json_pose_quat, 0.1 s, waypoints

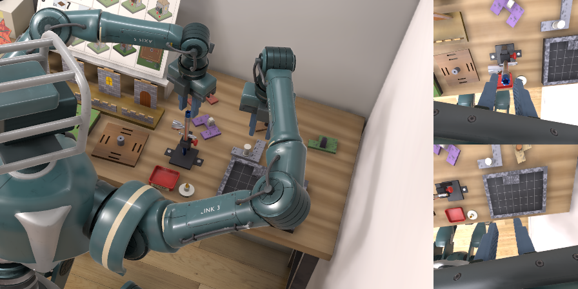R 401 -330 238, 0 0 -100, 26 -97 0, 26. L 417 -138 188, -1 0 -100, -18 -98 0, 26. Base. Camera -487 -577 1234, 61 24 -76, 47 -88 10
{"right": {"position": [0.401, -0.330, 0.238], "rotation": [0.000, 0.991, 0.132, 0.000], "gripper": 0.026}, "left": {"position": [0.417, -0.138, 0.188], "rotation": [0.001, 0.996, -0.091, -0.004], "gripper": 0.026}, "base": [0.000, 0.000, 0.000]}

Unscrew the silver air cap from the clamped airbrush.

{"right": {"rotation": [0.000, 0.992, 0.129, 0.000]}, "left": {"position": [0.416, -0.138, 0.175], "rotation": [0.001, 0.960, -0.280, -0.004]}}
